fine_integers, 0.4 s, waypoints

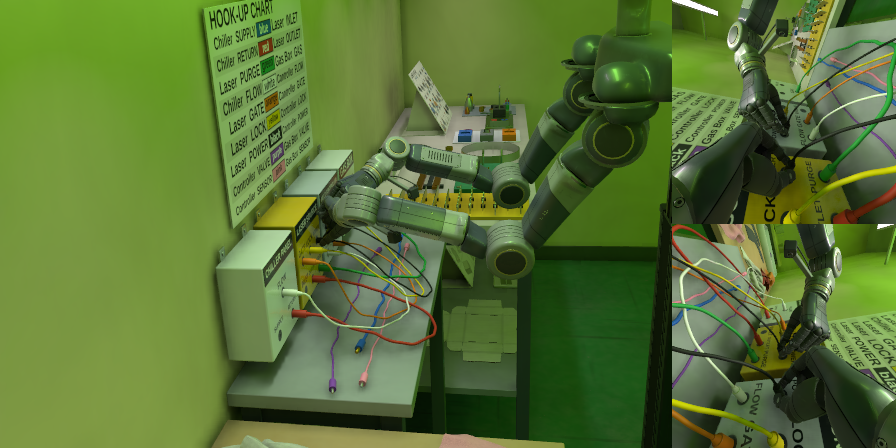R 654 -47 154, 67 20 -71, 1 96 28, 0, tips 14 36 124, 16 57 125, 7 45 62, -10 43 56, -22 42 51. L 653 47 154, 65 -22 -73, 2 96 -28, 1, tips 15 -35 125, 16 -56 126, 7 -45 62, -10 -43 56, -22 -42 51. Base. Camera 266 1499 730, 23 -91 -34, -97 -21 -8
65447,-4674,15449,1359,23839,3325,21,1445,3600,12355,1627,5708,12479,691,4532,6242,-967,4291,5560,-2178,4178,5057,65334,4650,15439,-1042,24160,-3477,80,1543,-3513,12459,1645,-5645,12612,667,-4539,6235,-1007,-4316,5576,-2189,-4195,5076,0,0,0

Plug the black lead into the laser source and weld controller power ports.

66880,-5336,15249,1457,23767,3249,7,1914,7034,10580,2314,2462,10635,686,4486,6245,-975,4259,5571,-2109,4096,5117,66722,5159,15147,-1159,24087,-3401,0,2006,-7327,10506,2381,-1998,10472,665,-4543,6230,-1013,-4277,5590,-2143,-4172,5093,26,3,1
